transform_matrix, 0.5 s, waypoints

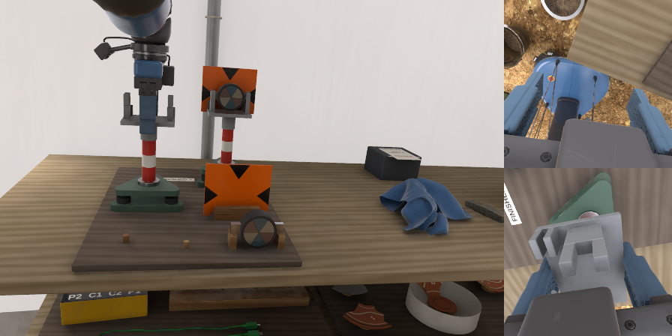R 667 -353 180, 0 1 -100, -98 22 0, 68. L 530 -45 226, 0 0 -100, 0 -100 0, 94. Base. Camera -124 -232 348, 87 -39 -30, -38 -92 8
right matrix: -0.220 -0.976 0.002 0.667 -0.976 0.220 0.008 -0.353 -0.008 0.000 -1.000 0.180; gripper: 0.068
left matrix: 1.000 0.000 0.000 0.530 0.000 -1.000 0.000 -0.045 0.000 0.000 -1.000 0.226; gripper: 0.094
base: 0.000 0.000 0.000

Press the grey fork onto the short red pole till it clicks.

right matrix: -0.220 -0.976 0.002 0.667 -0.975 0.220 0.011 -0.352 -0.011 0.001 -1.000 0.155; gripper: 0.057
left matrix: 1.000 0.000 0.000 0.530 0.000 -1.000 0.000 -0.046 0.000 0.000 -1.000 0.226
